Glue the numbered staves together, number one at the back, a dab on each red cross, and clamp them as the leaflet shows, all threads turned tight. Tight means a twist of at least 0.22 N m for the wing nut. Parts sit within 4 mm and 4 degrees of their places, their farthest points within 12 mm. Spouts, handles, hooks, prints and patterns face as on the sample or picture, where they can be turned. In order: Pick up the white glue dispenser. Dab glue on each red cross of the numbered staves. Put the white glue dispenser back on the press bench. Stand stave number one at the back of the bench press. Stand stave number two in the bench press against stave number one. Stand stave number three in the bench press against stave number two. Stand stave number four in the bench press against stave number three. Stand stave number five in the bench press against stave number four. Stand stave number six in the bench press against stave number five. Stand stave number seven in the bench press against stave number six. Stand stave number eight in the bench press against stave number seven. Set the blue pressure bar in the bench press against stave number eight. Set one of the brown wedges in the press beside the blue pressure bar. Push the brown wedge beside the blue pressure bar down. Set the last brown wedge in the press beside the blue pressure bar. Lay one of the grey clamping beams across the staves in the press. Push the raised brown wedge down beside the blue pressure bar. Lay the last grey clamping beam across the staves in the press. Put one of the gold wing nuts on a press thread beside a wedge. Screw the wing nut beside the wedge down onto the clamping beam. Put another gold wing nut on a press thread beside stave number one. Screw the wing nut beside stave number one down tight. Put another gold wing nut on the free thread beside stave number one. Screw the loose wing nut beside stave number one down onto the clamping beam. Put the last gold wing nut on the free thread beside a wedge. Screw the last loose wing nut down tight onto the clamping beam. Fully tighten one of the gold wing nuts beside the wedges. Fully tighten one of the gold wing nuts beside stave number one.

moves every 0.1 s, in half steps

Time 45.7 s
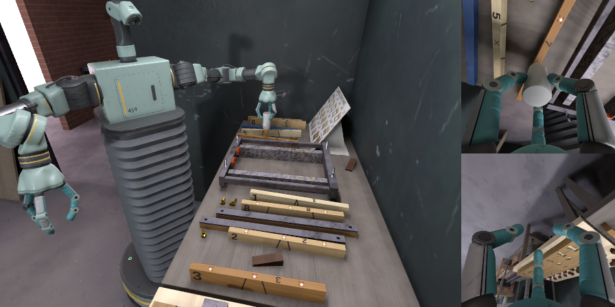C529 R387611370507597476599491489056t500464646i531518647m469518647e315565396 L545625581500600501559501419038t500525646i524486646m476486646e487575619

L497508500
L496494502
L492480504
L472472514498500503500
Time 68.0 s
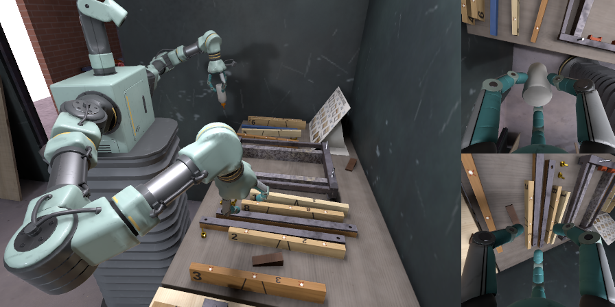C529 R507602383521582553558446561056t500464646i531518647m469518647e438571313 L484586586512599500549494413038t500525647i524486646m476486646e412552597

R492486603576482498500 L519500368465476504500
R492492603577484499500 L521500367465476504500t499483493m520513490
R491496605577484499500 L519500365464478506500
R491500605576484498500 L518502367461480506500
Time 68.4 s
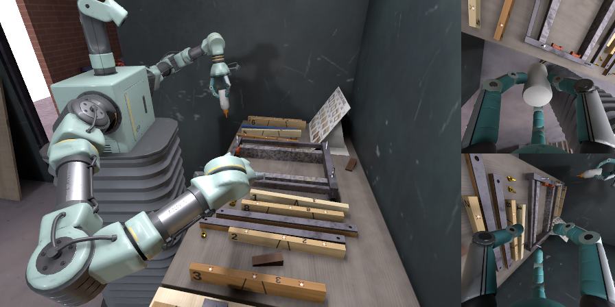C529 R505599404513546588552422534056t500464646i531518647m469518647e439585316 L489587561511597480562477425038t500525647i524486646m476487646e421555596

R490500602574484497500 L519502368457482508500
R491502590566486498500 L519504368454484509500e548518493
R491502573553488499500 L519506368453486510500e547520490
R495500544530494500500 L519508368450488511500e547524487
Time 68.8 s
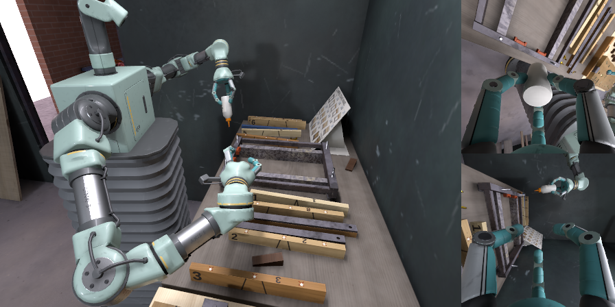C529 R504599421504505600550413503056t500464646i531518647m469518647e441606328 L493588535509589455571463441038t500525647i524486646m476487646e430558595

R497498518513498499500 L519510368449490512500e548534485
L519510368446492513500e546540484
L519512368445492512500e547552480
L522516368442494512500e552562473
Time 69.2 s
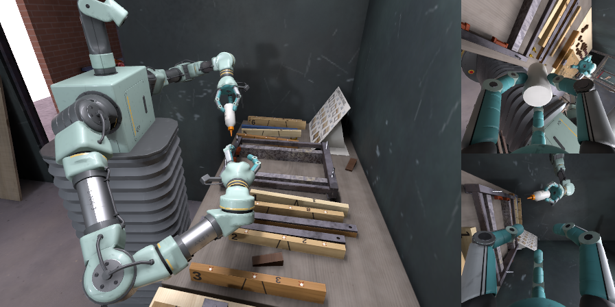C529 R504599424503500600550413498056t500464646i531518647m469518647e441610331 L497590509506569428578452459038t500525647i524486646m476487646e438565592

L522518368441498514500e554578467
L523520370441500514500
L521524372439500512500t499483492i481511491m521512489
L521528372439502512500
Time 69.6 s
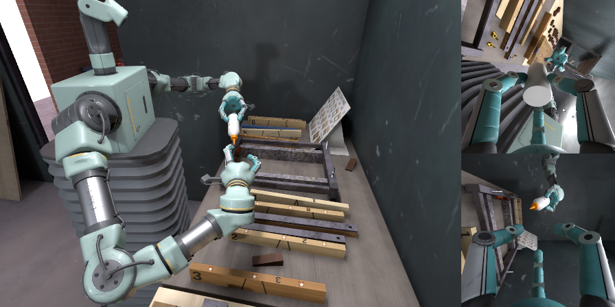C529 R504599424503500600550413498056t500464646i531518647m469518647e441610331 L501593484501538407583448479038t500525647i524486646m476487646e448581584

R496498499 L521530377439502512500
L516528393447502511500
L511524417459502509500
L507514450476502505500t499484493m520513490
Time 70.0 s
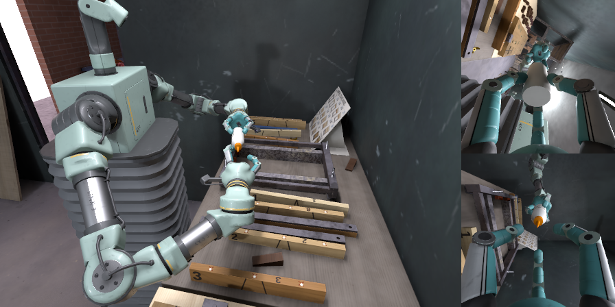C529 R504599424503500600550413498056t500464646i531518647m469518647e441610331 L505598463497504400586450496038t500525646i524486646m476486646e455604569

hold
hold
hold
hold
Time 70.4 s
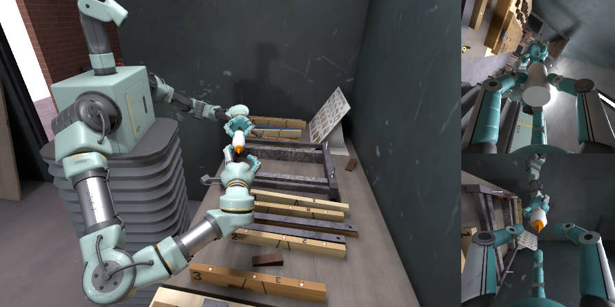C529 R504599424503500600550413498056t500464646i531518647m469518647e441610331 L505599460497500400587451497038t500525646i524486646m476486646e456607566

hold
hold
R499498502 L498496503
L498496503498500499500
hold
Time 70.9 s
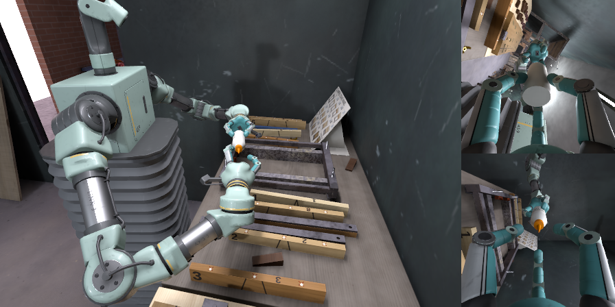C529 R504599424503500600550413498056t500464646i531518647m469518647e441610331 L505598461497499400587450497038t500525646i524486646m476486646e455607567

L497498500
R497496500
R498496506
R501494533
R504494565497498500500
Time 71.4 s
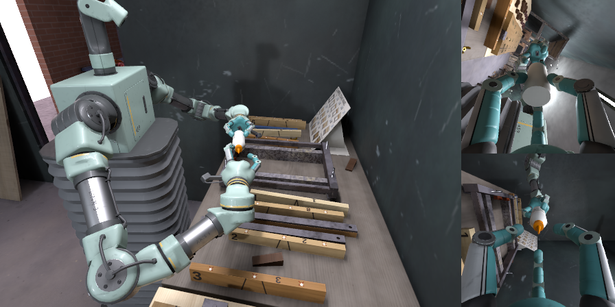C529 R504599427503500600550413499056t500464646i531518647m469518647e442610332 L505599461497499400587450497038t500525646i524486646m476486646e455607566

R506494584
R503496584
R499498579
R498496568
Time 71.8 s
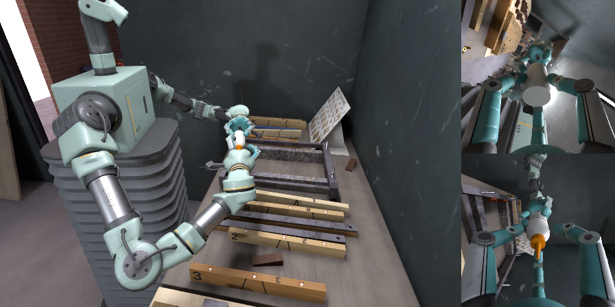C529 R505598443502501600550413500056t500464646i531518647m469518647e450613339 L506599461497499400587450498038t500525646i524486646m476486646e455607566

R497496542
hold
hold
R498498499
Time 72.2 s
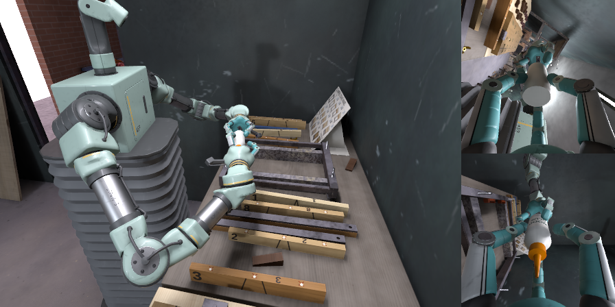C529 R505598447502501600550413500056t500464646i531518647m469518647e453613342 L505599461497499400587450497038t500525646i524486646m476486646e455607566

hold
Rt500504500i496497500m504497500
hold
Rt500504500i496498500m504497500
Rt500504500i495498500m504497500
